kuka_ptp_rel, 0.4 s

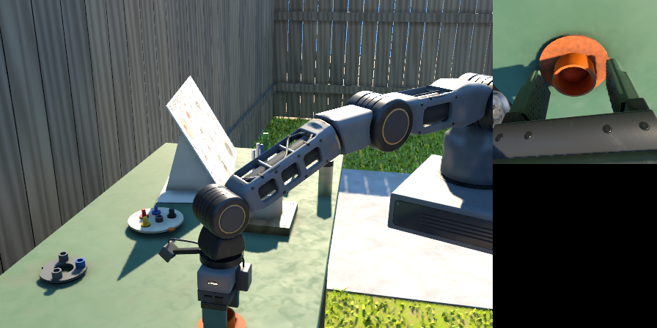R joints -66 82 31 0 66 45, 322 585 32, 0 1 -100, 36 -93 -1, 68. Torso joints 565. Base. Camera -124 1165 561, 53 -78 -34, -83 -56 0

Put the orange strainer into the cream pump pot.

PTP_REL {A1 0.00, A2 0.03, A3 -0.05, A4 0.00, A5 0.03, A6 0.00}
GRIP(43.0)
